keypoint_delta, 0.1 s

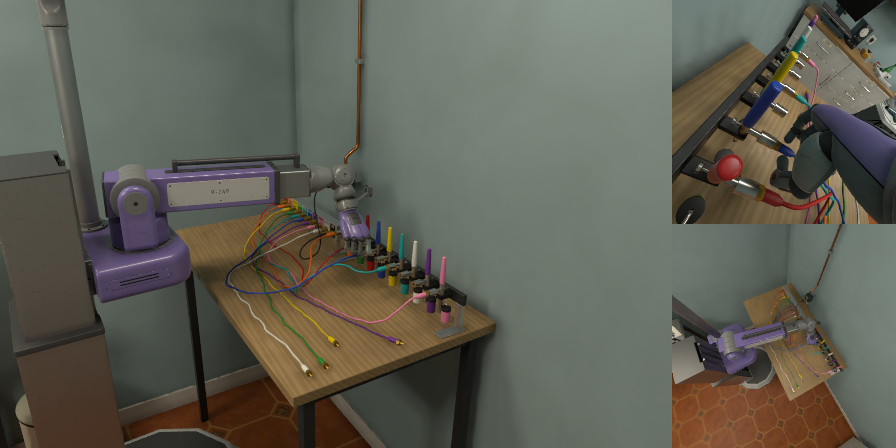R 66 639 1384, -3 99 13, 40 13 -91, 3, tips 15 30 105, 18 65 105, 7 32 72, -8 28 67, -17 30 59. Base. Camera 742, 0 36 93, 100 0 0

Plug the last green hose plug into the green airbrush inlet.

R492480487500500505503501497t501499499i499500500m500504511r500502506l500501506
